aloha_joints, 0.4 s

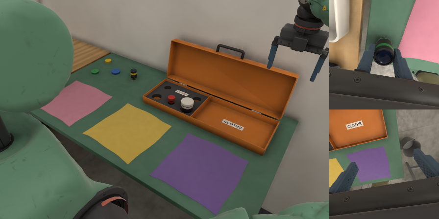R joints 115 51 -97 105 -72 98 -126, 732 -265 340, 0 0 -100, 0 -100 0, 110. L joints 97 110 -102 121 85 -87 12, 424 698 48, -1 0 -100, 0 -100 0, 35. Torso joints 548. Camera -16 -333 714, 64 44 -63, 57 -82 1
[1.692, 1.914, -1.778, 2.118, 1.486, -1.514, 0.216, 0.32, 2.004, 0.898, -1.688, 1.826, -1.256, 1.716, -2.206, 1.00, 0.548]

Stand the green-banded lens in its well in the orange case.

[1.745, 1.900, -1.685, 2.134, 1.548, -1.643, 0.238, 0.27, 2.004, 0.898, -1.688, 1.825, -1.257, 1.716, -2.207, 1.00, 0.548]
